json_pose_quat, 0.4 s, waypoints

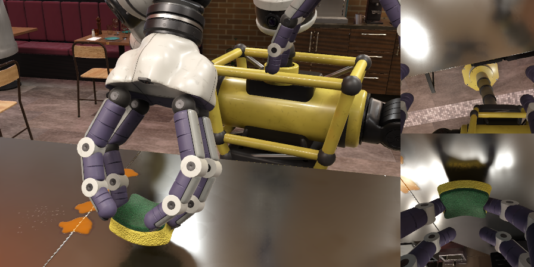R 880 28 81, 48 4 -88, -8 100 0, 64, tips 29 -49 235, 29 40 235, -29 35 234, -29 -34 234. L 513 223 220, 0 0 -100, 0 -100 0, 202, tips 29 117 235, 29 -117 235, -29 -117 235, -29 117 235. Camera 1278 311 395, -83 -40 -39, -44 90 0
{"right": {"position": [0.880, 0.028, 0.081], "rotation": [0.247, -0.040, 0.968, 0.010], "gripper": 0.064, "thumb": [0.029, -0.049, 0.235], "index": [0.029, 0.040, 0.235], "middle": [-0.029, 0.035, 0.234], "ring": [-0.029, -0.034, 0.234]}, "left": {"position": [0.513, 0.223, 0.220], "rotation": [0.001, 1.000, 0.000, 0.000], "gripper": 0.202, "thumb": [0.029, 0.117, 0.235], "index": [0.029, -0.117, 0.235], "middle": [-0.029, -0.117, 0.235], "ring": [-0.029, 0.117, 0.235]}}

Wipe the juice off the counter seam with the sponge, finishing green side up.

{"right": {"position": [0.899, -0.062, 0.068], "rotation": [0.243, -0.034, 0.969, 0.008], "gripper": 0.050, "thumb": [0.029, -0.046, 0.234], "index": [0.029, 0.037, 0.234], "middle": [-0.029, 0.037, 0.234], "ring": [-0.029, -0.036, 0.234]}, "left": {"position": [0.513, 0.222, 0.220], "rotation": [0.000, 1.000, 0.000, 0.000]}}
